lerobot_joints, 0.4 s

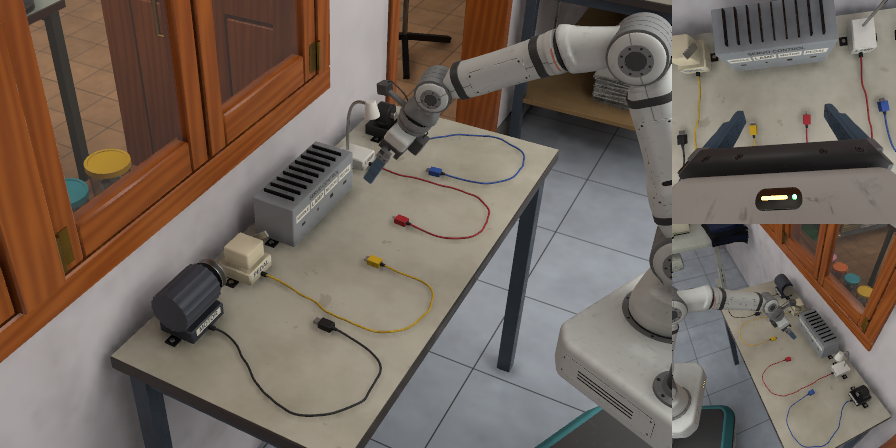R joints -29 17 102 -6 33 11, 592 277 947, 43 17 -89, 37 -93 0, 110. Torso joints 351. Camera -548 1255 1925, 64 -48 -60, -60 -80 -1
{"j1.pos": -28.8, "j2.pos": 17.3, "j3.pos": 101.9, "j4.pos": -6.2, "j5.pos": 33.5, "j6.pos": 11.3, "grip.pos": 100, "t1.pos": 351.2}

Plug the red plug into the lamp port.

{"j1.pos": -26.6, "j2.pos": 18.6, "j3.pos": 110.7, "j4.pos": -9.3, "j5.pos": 23.6, "j6.pos": 15.2, "grip.pos": 53, "t1.pos": 351.1}
